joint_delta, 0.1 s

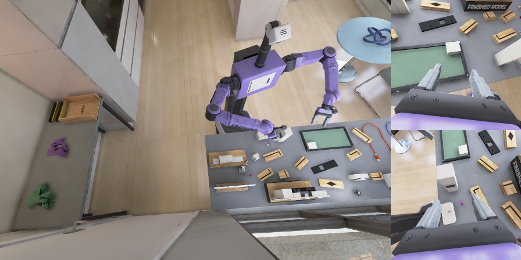R joints 111 47 71 109 102 56 -39, 502 -51 222, 13 58 -81, 97 -23 -1, 72. L joints 116 88 52 116 82 44 -22, 527 325 140, 55 -38 -75, -58 -82 0, 69. Torso joints 795. Base. Camera 741 -630 1347, -39 5 -92, 33 94 -9

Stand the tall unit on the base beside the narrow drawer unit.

R503394521463493475589500 L500500500500501500499500 B500500500
